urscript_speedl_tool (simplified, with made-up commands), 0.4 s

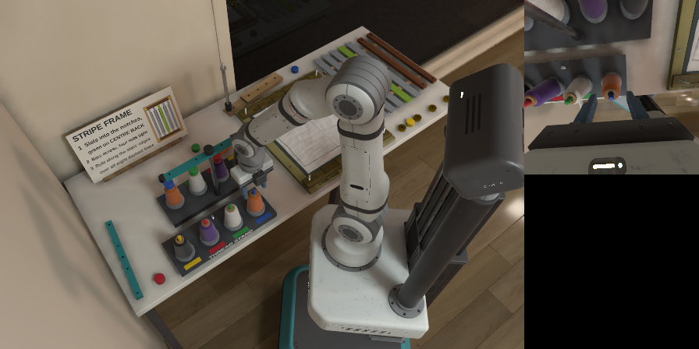R -61 1064 697, 0 100 0, 82 0 58, 54. Base. Camera 1998, -3 82 57, 100 4 0

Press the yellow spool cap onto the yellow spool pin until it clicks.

speedl(in_tool([0.012, 0.066, -0.070, 0.00, 0.01, 0.12]), a=5)
rq_move(140)
set_base([0.000, 0.000, 0.000])
